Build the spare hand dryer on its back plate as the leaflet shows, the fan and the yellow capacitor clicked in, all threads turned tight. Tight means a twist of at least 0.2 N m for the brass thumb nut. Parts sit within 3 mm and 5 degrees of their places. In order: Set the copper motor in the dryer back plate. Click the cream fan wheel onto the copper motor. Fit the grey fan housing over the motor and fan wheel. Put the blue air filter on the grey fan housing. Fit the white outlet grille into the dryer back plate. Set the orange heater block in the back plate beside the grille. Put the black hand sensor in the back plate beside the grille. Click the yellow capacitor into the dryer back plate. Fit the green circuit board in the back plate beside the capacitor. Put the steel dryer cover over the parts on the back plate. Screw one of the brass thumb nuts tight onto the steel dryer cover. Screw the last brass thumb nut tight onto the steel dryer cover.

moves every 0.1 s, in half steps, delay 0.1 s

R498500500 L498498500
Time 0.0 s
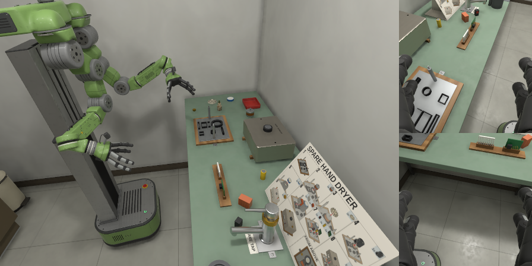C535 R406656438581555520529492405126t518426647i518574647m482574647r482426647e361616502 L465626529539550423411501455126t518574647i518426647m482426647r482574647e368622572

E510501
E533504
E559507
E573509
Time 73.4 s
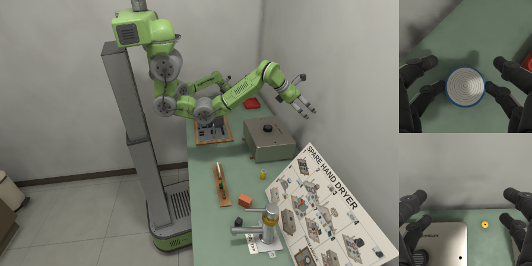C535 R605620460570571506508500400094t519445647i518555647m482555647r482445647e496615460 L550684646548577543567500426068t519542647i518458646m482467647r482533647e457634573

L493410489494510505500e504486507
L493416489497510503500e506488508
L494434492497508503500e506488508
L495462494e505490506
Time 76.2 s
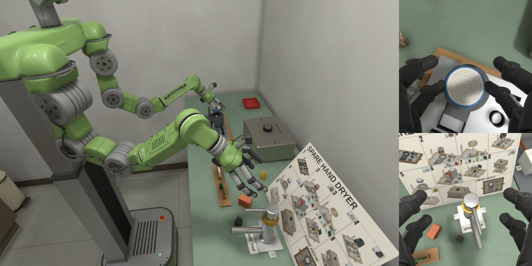C535 R533619364570571491487501401094t519445647i518555647m482555647r482445647e427615388 L517661555555579526543500410068t519542647i518458646m482467647r482533647e415631508

hold
hold
hold
hold
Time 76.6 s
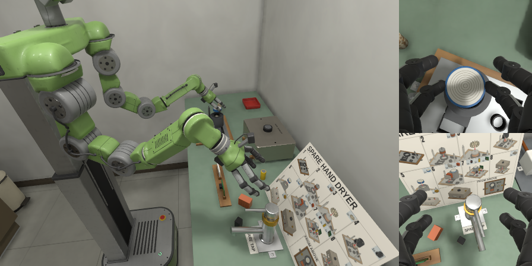C535 R534620364570571491486500401094t519445647i518555647m482555647r482445647e427615388 L518662555555579526543500410068t519542647i518458646m482467647r482533647e415631508

hold
hold
hold
hold
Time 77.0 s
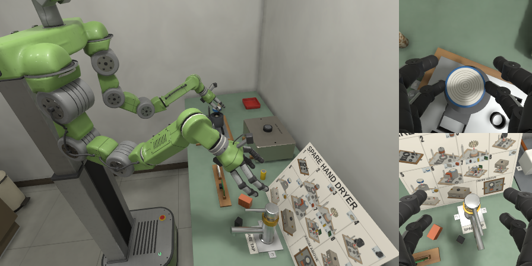C535 R534619364570571491486500401094t519445647i518555647m482555647r482445647e427615388 L517662555555579526543500410068t519542647i518458646m482467647r482533647e415631508

L493496491502502494500
L489496485505502490500
L491512487
L494526494
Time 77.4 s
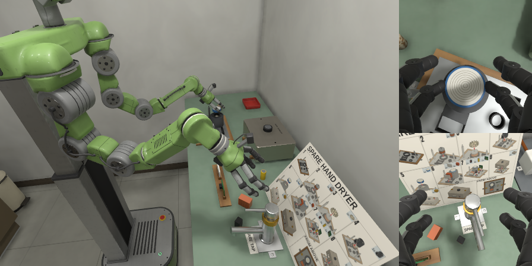C535 R534619364570571491486500401094t519445647i518555647m482555647r482445647e427615388 L517662554559576527542500409068t519542647i518458646m482467647r482533647e412632506

L498524498
hold
hold
hold
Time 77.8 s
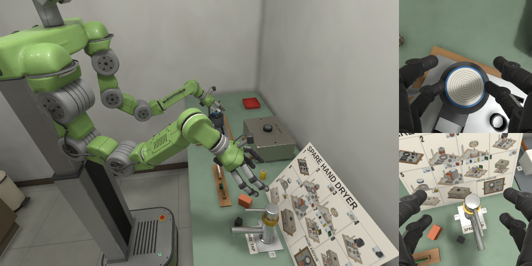C535 R534620364570571491486500401094t519445647i518555647m482555647r482445647e427615388 L517666553559576527542500409068t519542647i518458646m482467647r482533647e411633505

L496498500500502498500
L496502502
L494506504500500496500
L496508502
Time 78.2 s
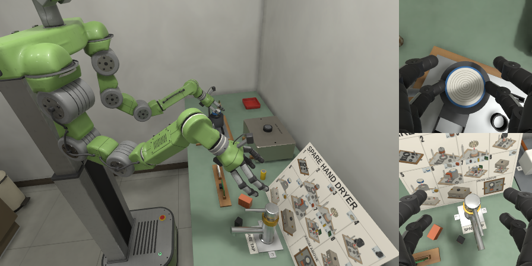C535 R534619364570571491486500401094t519445647i518555647m482555647r482445647e427615388 L516666553560576526541499409068t519542647i518458646m482467647r482533647e410633505

L498510500
L498510500
L498510500
L498510500
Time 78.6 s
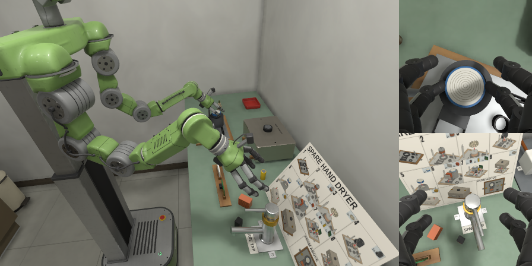C535 R534620364570571491486500401094t519445647i518555647m482555647r482445647e427615388 L516669554560575527542499409068t519542647i518458646m482467647r482533647e409634505

L498510500
hold
Lm500502499r500497499
Lm500503499r500496499
L498502500m500505498r500494498
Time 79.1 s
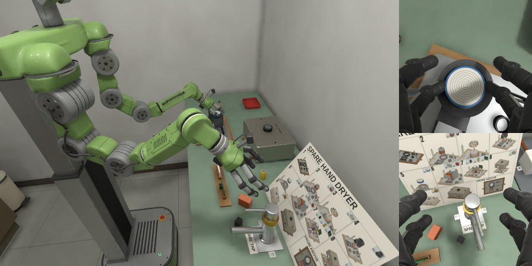C535 R534619364570571491486500401094t519445647i518555647m482555647r482445647e427615388 L516670554560575527542499409068t519542647i518458646m482466647r482534647e409634505

L498502500m500505499r500494499
Lm500502500r500498500
Lm500500501r500501501
Lt500502500i500498500m500499500r500502500
